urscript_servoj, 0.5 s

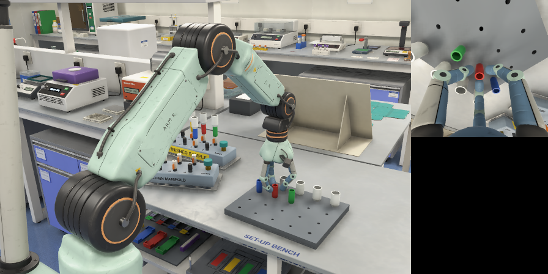R joints 5 37 85 1 50 -111, 555 -48 59, 1 1 -100, -26 97 0, 26, tips 0 -21 147, 18 11 147, -18 10 146. Torso joints 270. Base. Camera -403 -520 635, 74 56 -37, 59 -81 -4
servoj([0.0863, 0.6447, 1.4749, 0.0244, 0.8735, -1.9348])
rq_move(209)
set_thumb([0.000, -0.021, 0.147])
set_index([0.018, 0.011, 0.147])
set_middle([-0.018, 0.010, 0.146])
set_torso([0.270])
set_base([0.000, 0.000, 0.0000])

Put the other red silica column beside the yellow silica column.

servoj([0.0861, 0.6509, 1.4764, 0.0245, 0.8658, -1.9346])
rq_move(224)
set_thumb([0.000, -0.016, 0.147])
set_index([0.014, 0.008, 0.147])
set_middle([-0.015, 0.008, 0.147])
